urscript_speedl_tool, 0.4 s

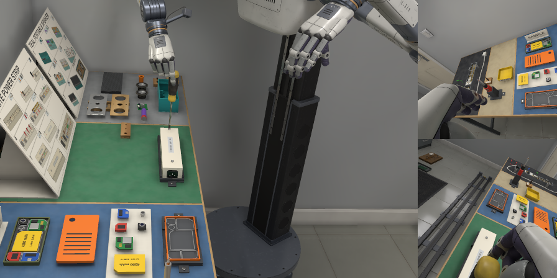R -51 621 1456, 28 96 2, 11 -1 -99, 15, tips 15 26 124, 15 67 125, 6 45 63, -10 43 56, -22 41 51. L 255 380 1036, 0 100 0, 78 0 62, 96, tips 15 12 123, 21 -106 124, 4 -106 125, -13 -107 122, -28 -104 102. Base. Camera 846, 5 49 87, 100 -10 0

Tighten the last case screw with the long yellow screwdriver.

speedl(in_tool([0.001, 0.002, 0.001, -0.27, -0.02, 0.98]), a=5) # right
rq_move(253) # right
set_thumb([0.000, 0.000, 0.000]) # right
set_index([0.000, 0.000, 0.000]) # right
set_middle([0.000, 0.000, 0.000]) # right
set_ring([0.000, 0.000, 0.000]) # right
set_little([0.000, 0.000, 0.000]) # right
speedl(in_tool([0.000, 0.000, 0.000, 0.00, 0.00, 0.00]), a=5) # left
rq_move(0) # left
set_thumb([0.000, 0.000, 0.000]) # left
set_index([0.000, 0.000, 0.000]) # left
set_middle([0.000, 0.000, 0.000]) # left
set_ring([0.000, 0.000, 0.000]) # left
set_little([0.000, 0.000, 0.000]) # left
set_base([0.000, 0.000, 0.000])
